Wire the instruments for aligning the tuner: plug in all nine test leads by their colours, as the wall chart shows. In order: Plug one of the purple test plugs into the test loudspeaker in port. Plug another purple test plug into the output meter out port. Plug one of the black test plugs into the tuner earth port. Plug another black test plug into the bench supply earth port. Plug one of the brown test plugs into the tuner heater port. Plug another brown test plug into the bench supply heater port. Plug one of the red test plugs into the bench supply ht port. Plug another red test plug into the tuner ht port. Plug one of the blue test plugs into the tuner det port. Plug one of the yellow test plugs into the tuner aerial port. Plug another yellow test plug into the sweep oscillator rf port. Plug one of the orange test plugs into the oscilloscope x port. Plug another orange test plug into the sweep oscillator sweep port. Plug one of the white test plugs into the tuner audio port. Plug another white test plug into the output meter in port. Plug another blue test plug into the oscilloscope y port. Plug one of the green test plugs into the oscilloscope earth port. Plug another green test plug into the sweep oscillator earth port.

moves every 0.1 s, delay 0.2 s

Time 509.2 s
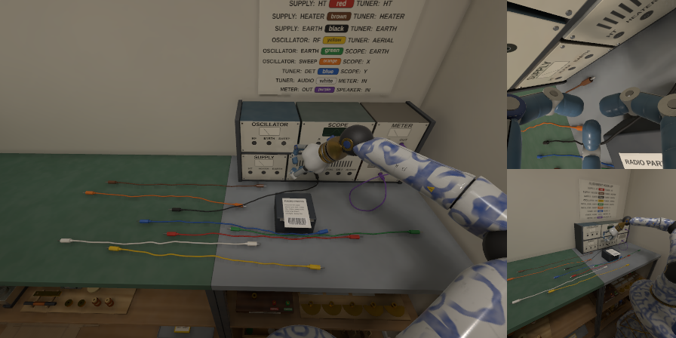C539 R534623397456575550533565431018t500483633i515508633m485509632e604579299 E501539

R442511489501484498500
R442511489501484498500
R442511488501483497500
R442511488501484497500
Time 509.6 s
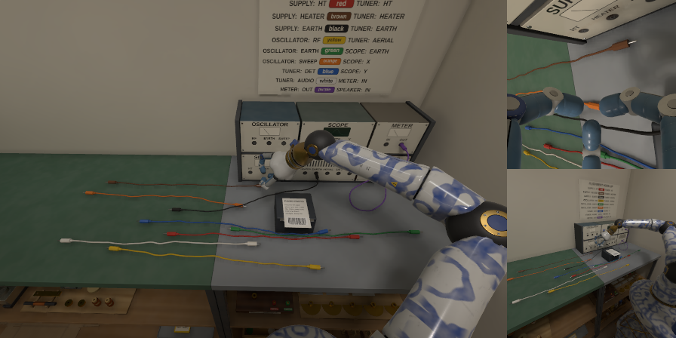C539 R508628392448576539551564443018t500483633i515508633m485509632e595581311 E501539

R442511489501484497500
R442510489501484497500
R442511489501484498500
R442511488502484498500
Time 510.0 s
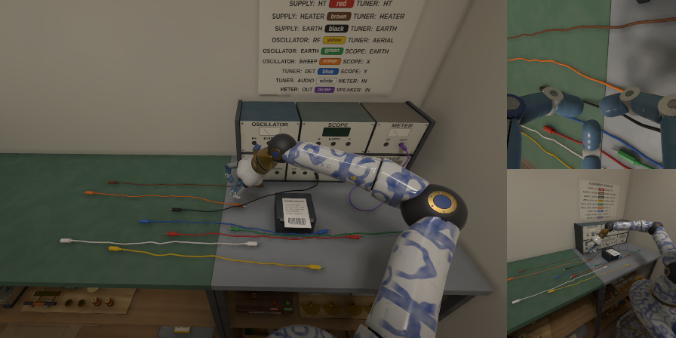C539 R482633387444579526567561459018t500483633i515508633m485509632e580584324 E501539

R442511488502483498500
R445515489502483497500
R451522491502483497500
R464526494501484497500
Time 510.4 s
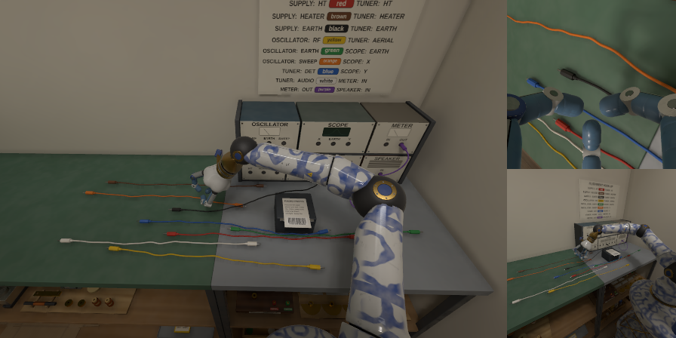C539 R457638381442581513578559478018t500483633i515508633m485509632e561590334 E501539

R482526497501488498500
R494519499501493499500
R499509500501497500500
hold
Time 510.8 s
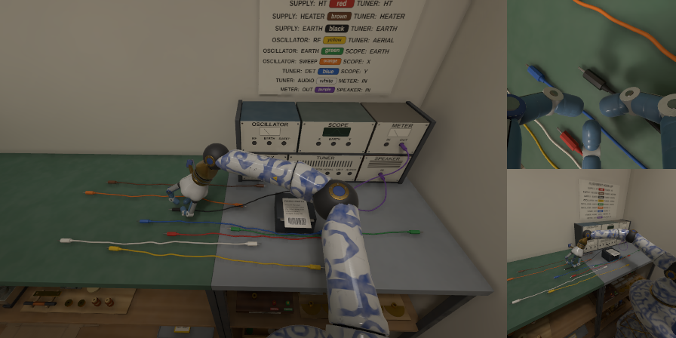C539 R444649379444583502583556496018t500483633i515508633m485509632e550598338 E501539

hold
hold
hold
R497504504
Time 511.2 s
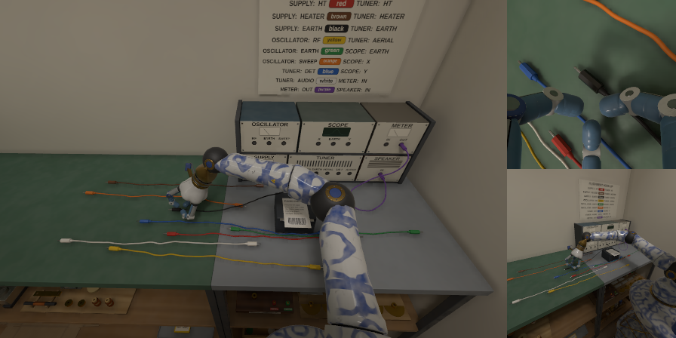C539 R444650379444583501583556498018t500483633i515508633m485509632e550599339 E501539

R494508507500499500500
R493510508
R494509506
R497509503
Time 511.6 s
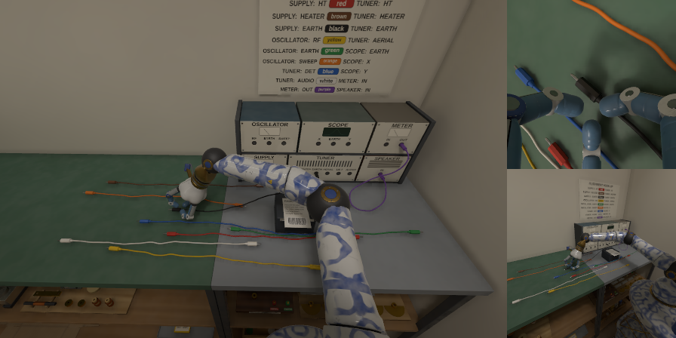C539 R442653381444583501583556498018t500483633i515508633m485509632e547601339 E501539

R499509501
R500505500
hold
Rt500505500i496499501m504499501
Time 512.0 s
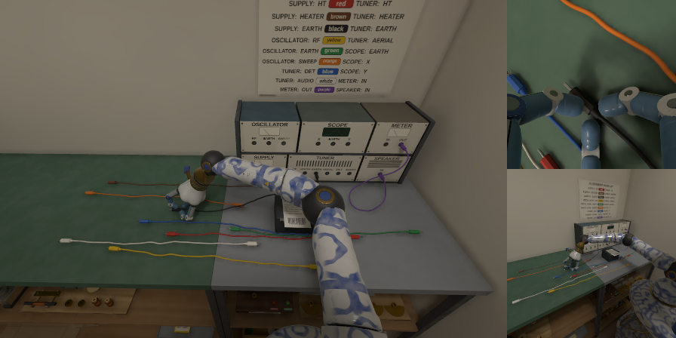C539 R441656382444583501583556498017t500483633i515507632m485507632e545603340 E501539

hold
Rt500500499i495499500
Rt500499500i495498500m505498500
Ri495498500m505498500
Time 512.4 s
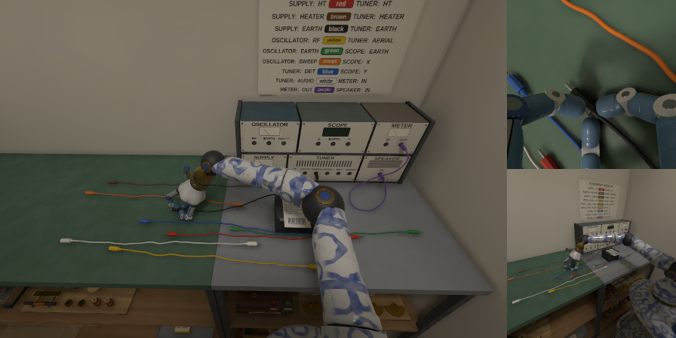C539 R441656382444583501583556499011t500485632i511506633m488506633e545603340 E501539

Ri495498500
Rt500501499i497500498m502501498
Rt500504498i495499495m505499496
hold
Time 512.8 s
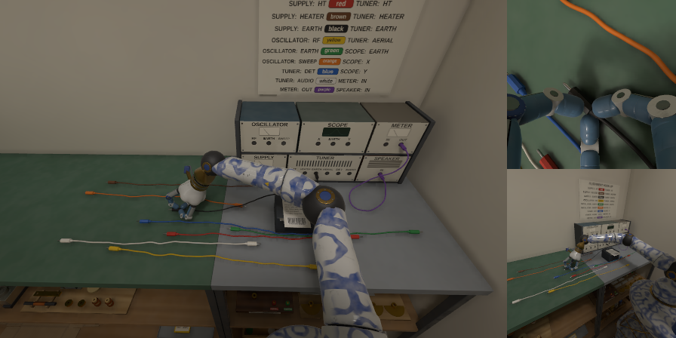C539 R441656382444583501583556498010t500483633i510504634m490504634e546603340 E501539

Ri495498496
hold
hold
R499488500501503499500t500501500m505499497
R499471499502507499500
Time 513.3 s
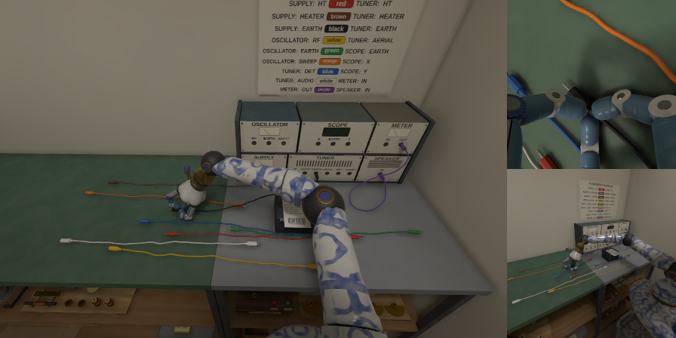C539 R441656382444583501583556498007t500486631i509504632m490504632e546603340 E501539

R500453498503511498500t500502500i495498497m506499497e500468491
R500443499504514498500t500502499i494498496m506498496
R499438499504515497500t500503499i493497496m507498496
R501438497504515497500i492497495m508497495
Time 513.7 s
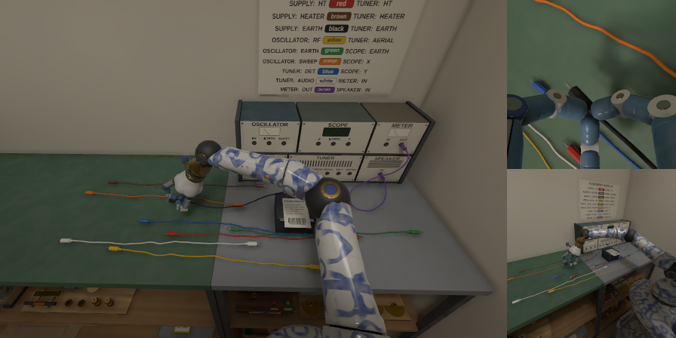C539 R441638382447584513583554488006t500487631i509504632m491504632e546590336 E501539

R508440495505516497500t500503499i491496495m509497495
R518446491505518497500t500504499i490496494m510496494
R534464484505519497500t500504498i489496493m511496493
R548484478505518497500t500504498i488496492m511496492
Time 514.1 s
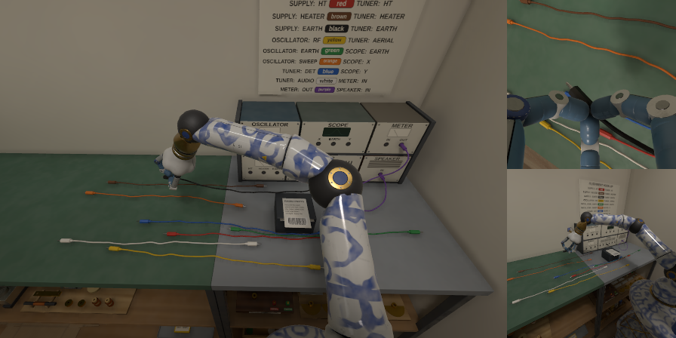C539 R445613381457585531580552471003t500490630i508502633m491503633e544571326 E501539

R556499475505517496500t500504498i487495491m512496491
R557507476504516496500m513495490
R558511482503516496500t500505498i486495490m514495490e532478459
R560511490503516496500t500505497i485494489m515494489
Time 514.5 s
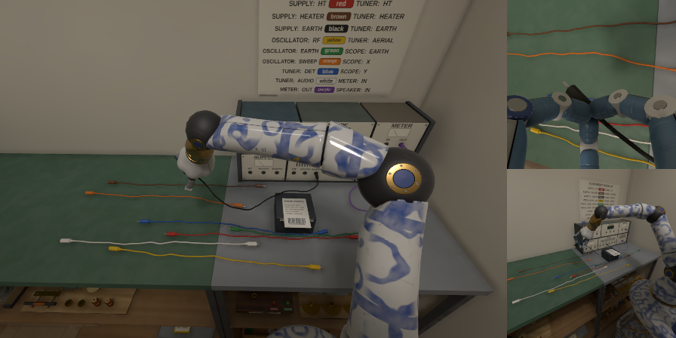C539 R468609371470583548573552455002t500491629i508502633m491502632e560555307 E501539

R559511503503516496500t500506497i485494488
R557511515503517497500t500507496i484493487m516493487
R553510527504517497500i483493486m517493486
R550508535504516496500t500508495i482492485
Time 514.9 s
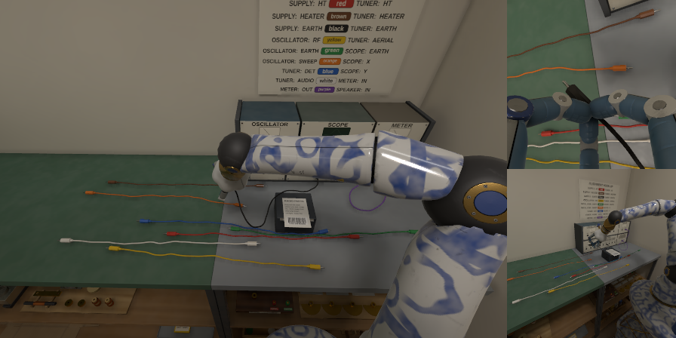C539 R494614372487581558562552441001t500492630i508502633m491502633e569549293 E501539

R547508539504515496500m518492485
R545509540504515497500t500509494i481492484m519492484
R541513538505515497500i480491483m520491483e498508517
R536520536505515497500
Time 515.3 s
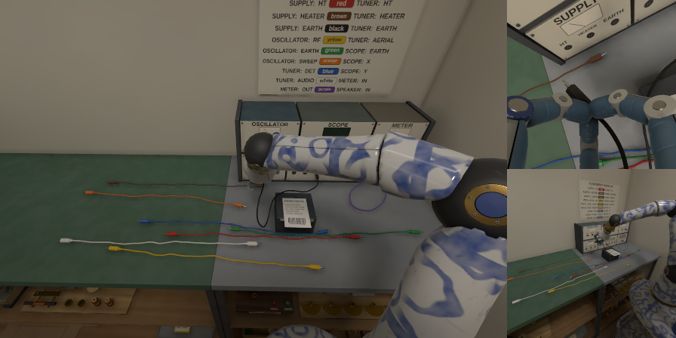C539 R515618388505577563549553431001t500492630i508502633m492502633e569549294 E501539

R526529530504515497500t500510493i479491481m521491481
R514537524504513497500t500511492i478490480m522490480
R505541518504512497500i478490479
R501541513504511498500t500512492i477490479m523490479e488523533
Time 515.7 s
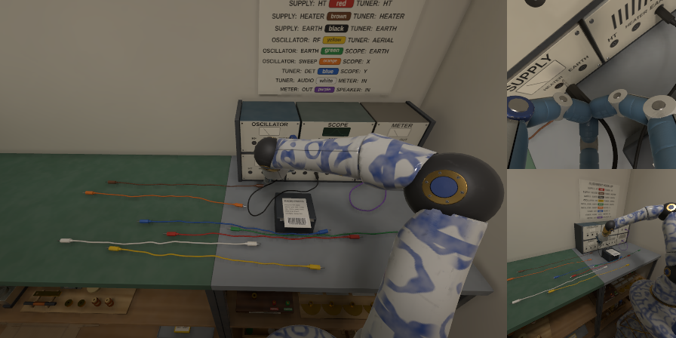C539 R527629401522573565536556425001t500492630i508502634m492502633e566555305 E501539

R499536510503509498500
R498529507502506498500
R498517504502503499500t500512491i476489478m523489478
hold
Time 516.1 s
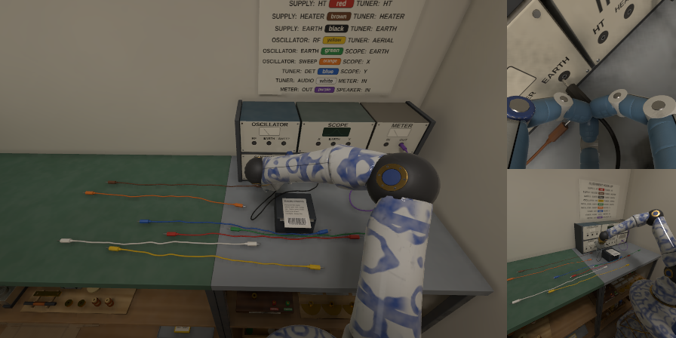C539 R528645406533570564527558423000t500492630i508502634m492502634e561564317 E501539

hold
hold
R500498501499501500500
R501497501
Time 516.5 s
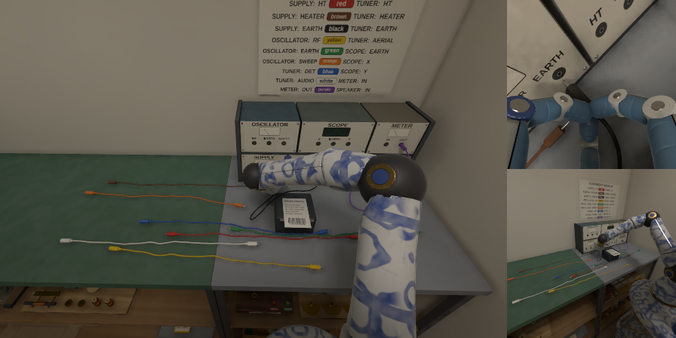C539 R528646406534569564526559423000t500492631i508502634m492502634e561565318 E501539

R501498501
R501499502
R500500504i476489477
R500500505
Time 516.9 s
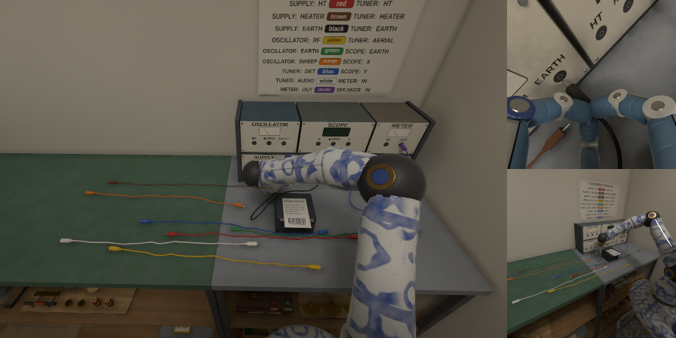C539 R528645407534569563525558423000t500492631i508502634m492502634e561565318 E501539

R500499507m524489477
R500500507
R500500508
R501500510
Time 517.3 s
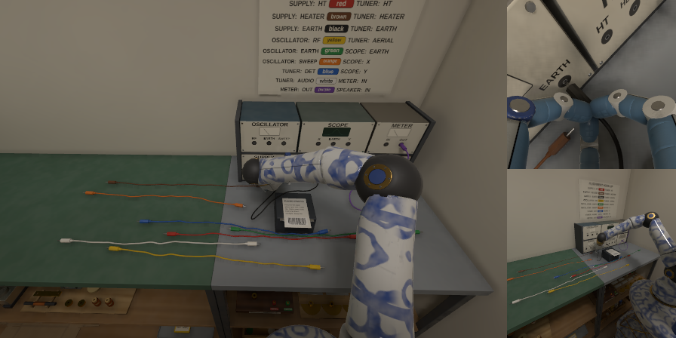C539 R528645409534570563525558422000t500492630i508502634m492502634e560566320 E501539

R501500511
R501500512t500512491
R501501510
R500501507
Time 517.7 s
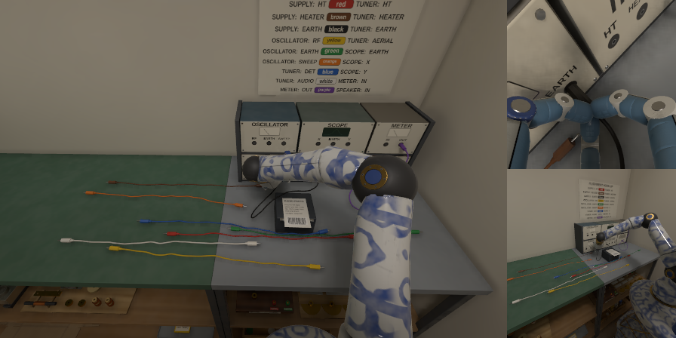C539 R528645412534570563525558422000t500494630i508503634m492503634e560568321 E501539

R500501503
R501501500
R501501500
hold
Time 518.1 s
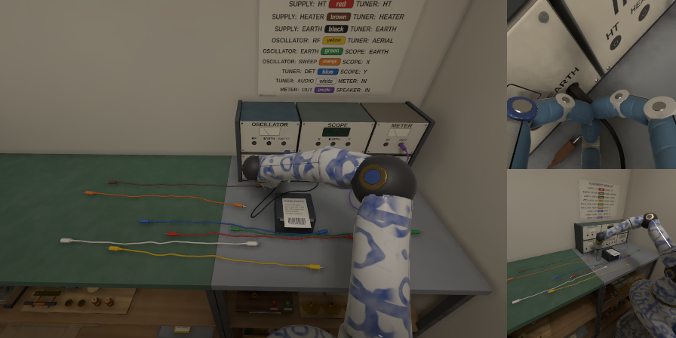C539 R528645412534569563525558423000t500494631i508503634m492503634e560567321 E501539

hold
Rt500510491i478489479m522489479
Rt500502497i489495489m511495489
Rt500493501i502502496m498502496
Rt500490502i507506498m493505498
R500500500t500490503i508507499m493506499
Rt500492503m494505501
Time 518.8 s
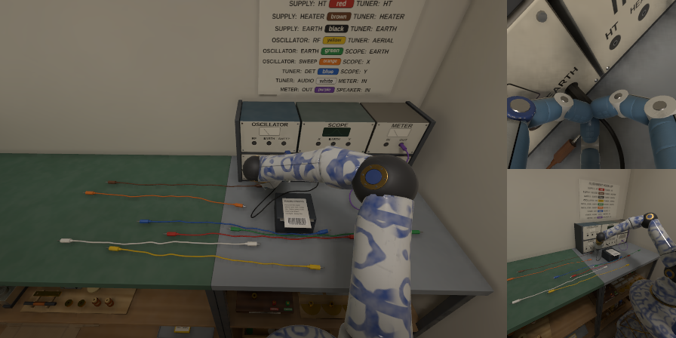C539 R528645412534569563525558423003t500491630i509503632m491504632e560567321 E501539

Rt500497501i502502501m498502501
Ri500500501
Rt500501500
hold
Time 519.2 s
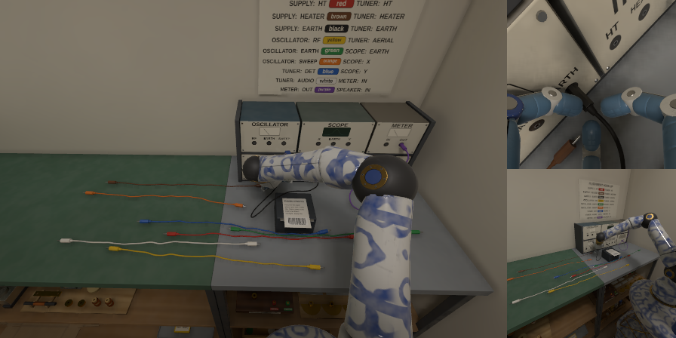C539 R528645412534569563525558423019t500482633i515509633m485509633e560567321 E501539

R500495495
R500487489
R500480478
R499478465500500502500e507475472
R499473457500500504500e509470463
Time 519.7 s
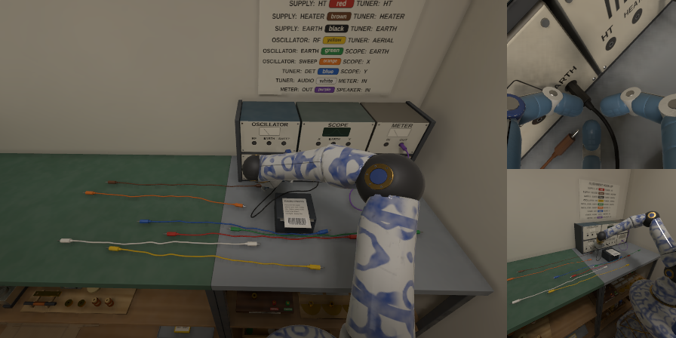C539 R528640407534569564525558423019t500483633i515509633m485509633e560562316 E501539

R501468457499501506500
R500466459499501508500
R500466461499500509500
R500471466499500507500e500478450
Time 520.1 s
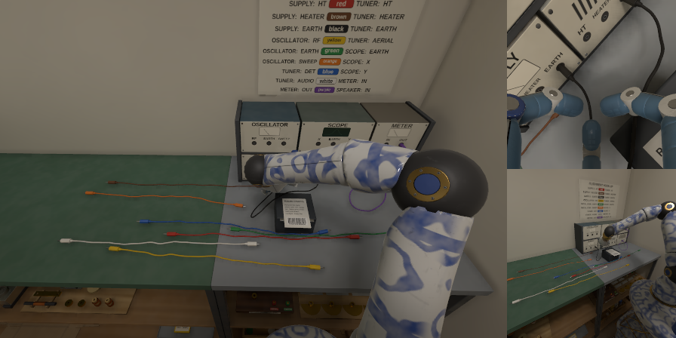C539 R528627389528571564520561423019t500483633i515509633m485509633e563549296 E501539

R500480475499500505500
R500489486499500503500
R500495494
R500498499
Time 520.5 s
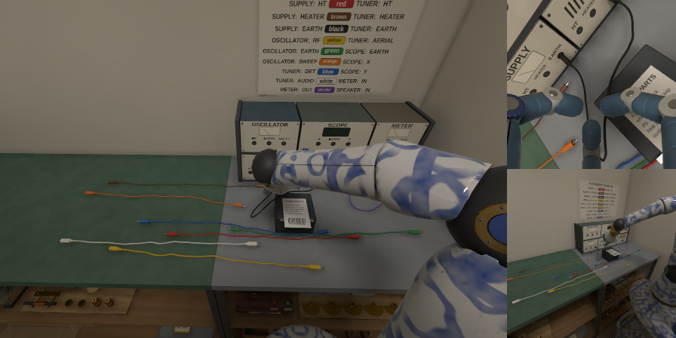C539 R528618377522574564515562423019t500483633i515509633m485509633e563542280 E501539

hold
hold
B500502500
B500506500
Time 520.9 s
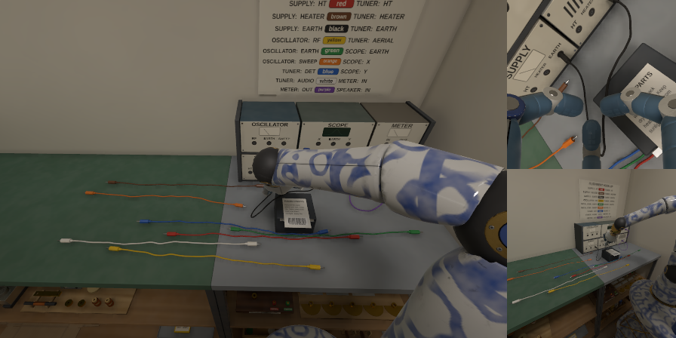C539 R528618377522574564515562423019t500483633i515509633m485509633e563542279 E501539

B501513500
B501520500
B501526500
B501532500
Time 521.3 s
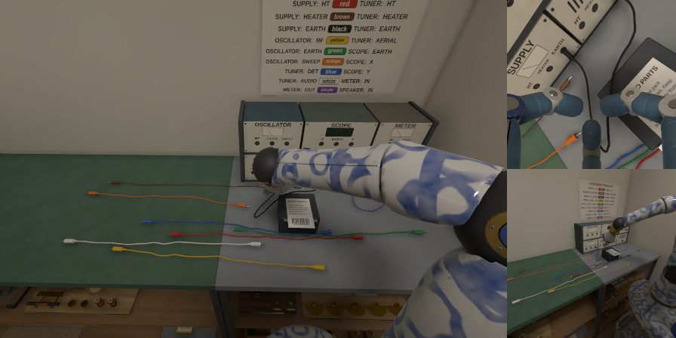C539 R528618377522574564515562423019t500483633i515509633m485509633e563542279 E501539

B501537501
B501542501
B501547500
B501550500
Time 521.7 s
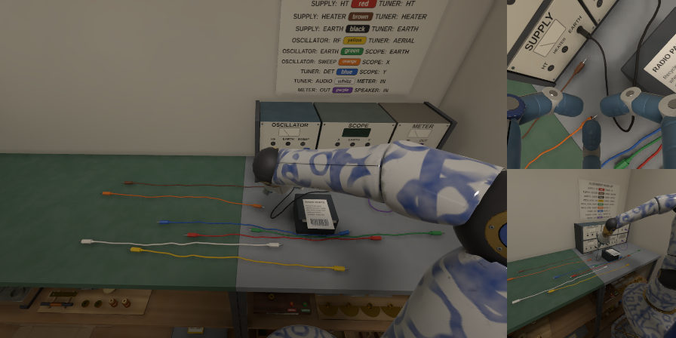C539 R527618377522574564515562423019t500483633i515509633m485509633e563542280 E501539

B501553501
B502554501
B502555500
B501555500
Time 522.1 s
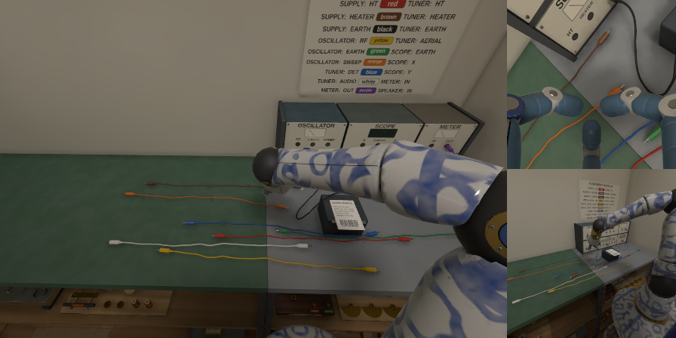C539 R528618377522574564515562423019t500483633i515509633m485509633e563542280 E501539

B501554500
B502552500
B502549501
B501545501
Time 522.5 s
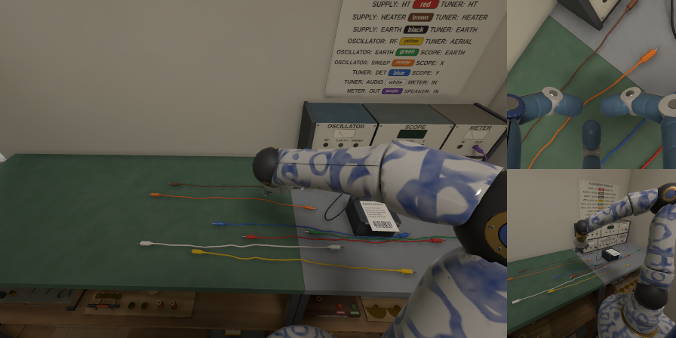C539 R528618377522574564515562423019t500483633i515509633m485509633e563542279 E501539

B501541500
B501536500
B501530500
B500524500
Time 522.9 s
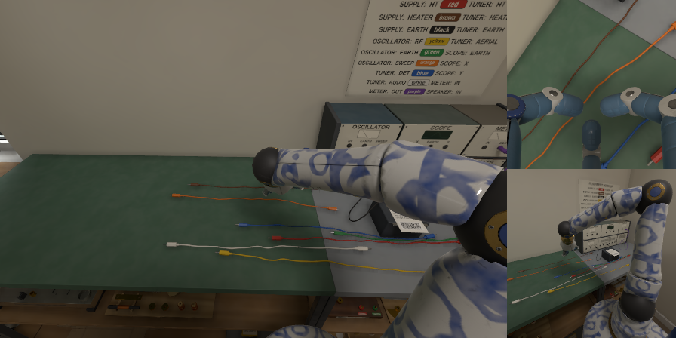C539 R528618377522574564515562423019t500483633i515509633m485509633e563541279 E501539

B500518500
B500511500
hold
hold
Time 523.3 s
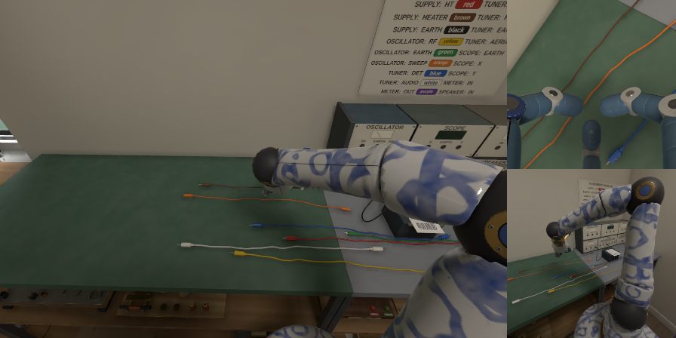C539 R528618377522574564515562423019t500483633i515509633m485509633e563541279 E501539

hold
hold
R498488501499494501500
R494478504497486501500
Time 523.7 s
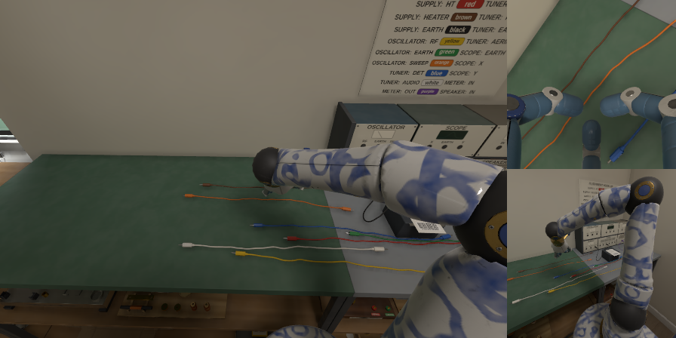C539 R528618377522574564515562423019t500483633i515509633m485509633e563542279 E501539

R483483510496480502500
R469496518495476503500
R459511524495474503500
R453522527495473503500
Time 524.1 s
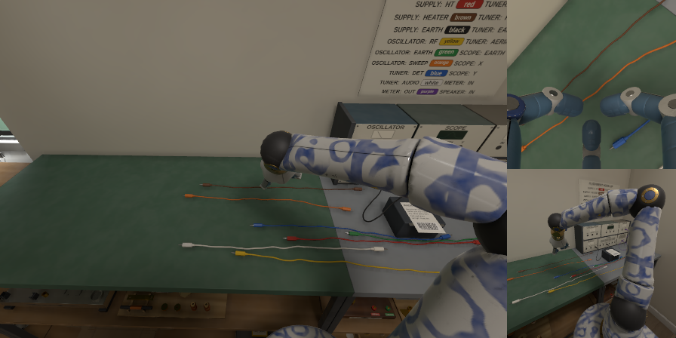C539 R519612381502578562534558426019t500483633i515509633m485509633e573547285 E501539

R450528528496473504500
R449528528496473504500
R450527528496473504500
R449528529495474503500
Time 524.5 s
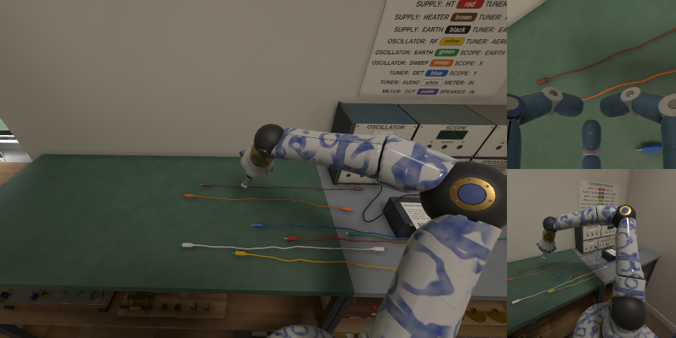C539 R497623393475582551559555441019t500483633i515509633m485509633e575562309 E501539

R449528529496474503500
R450530528496474504500
R456533525496474504500
R464537521496475503500
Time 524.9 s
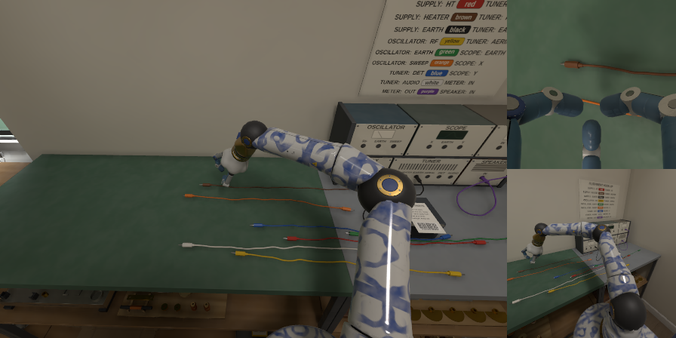C539 R475635405455584530576554463019t500483633i515509633m485509633e564586331 E501539

R478535513497480503500
R491529506498487502500
R498516502500493501500
hold
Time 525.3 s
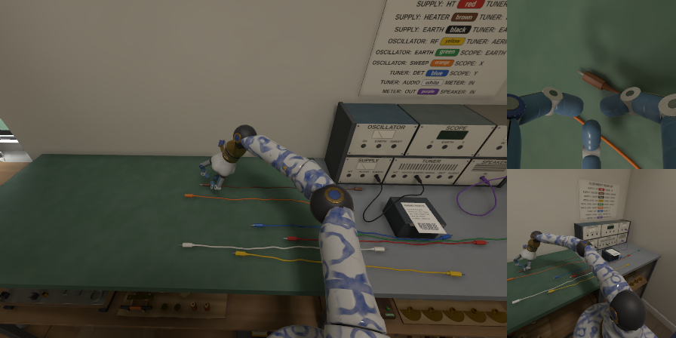C539 R465649410446583510582555484019t500483633i515509633m485509633e548604340 E501539

R500500500
hold
R500500501
R497503504500499500500
R494507508500498500500
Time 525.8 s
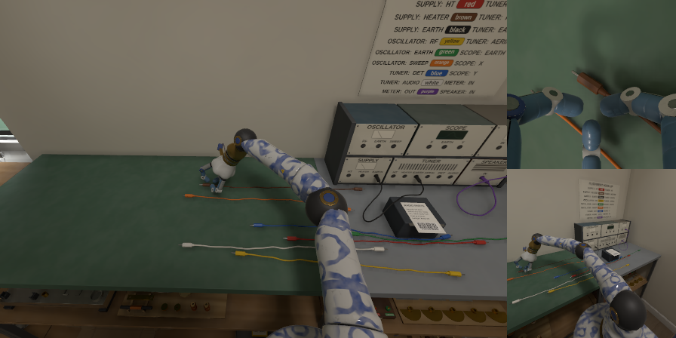C539 R464651410445583509582556486019t500483633i515509633m485509633e548605340 E501539

R493510508500497500500
R495510506
R498509504500499500500
R500509501
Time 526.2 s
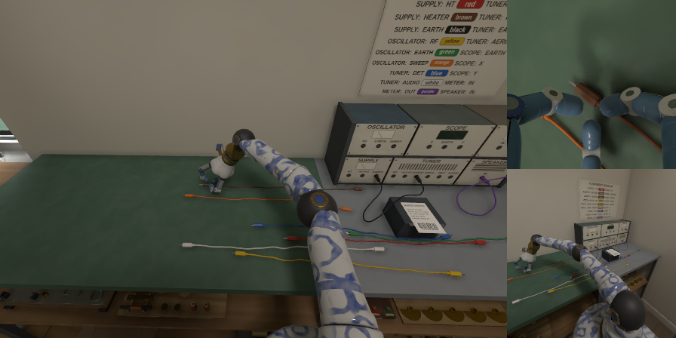C539 R462654413445583507582556489019t500483633i515509633m485509633e540609341 E501539

hold
hold
R499504501t500505500i496499501m504499501
hold
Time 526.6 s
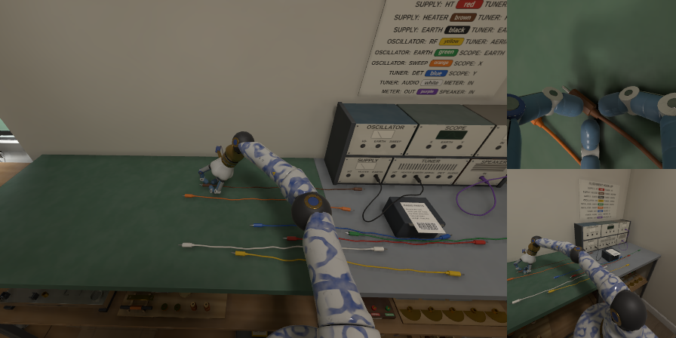C539 R462656414445583507582556489017t500483633i515507632m485507632e540610341 E501539

Rt500500499i495499500m505499500
Rt500499500i495498500m505498500
Ri495498499m501500499
Ri495498500m501501500
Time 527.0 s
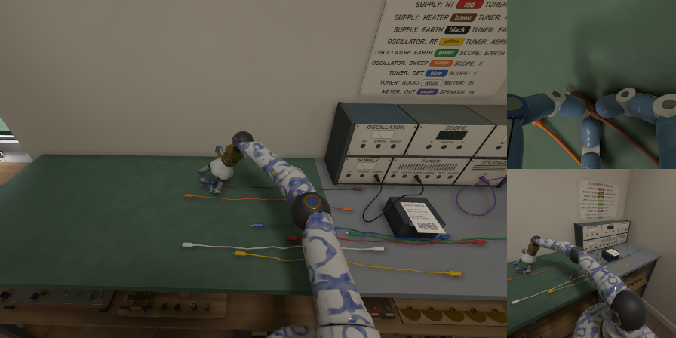C539 R462656414445583507582556489011t500485632i511506633m488505633e539610341 E501539

Ri499501499m502501499
Rt500502499i497499498m505499498
Rt500504498i495498496m507498496
hold
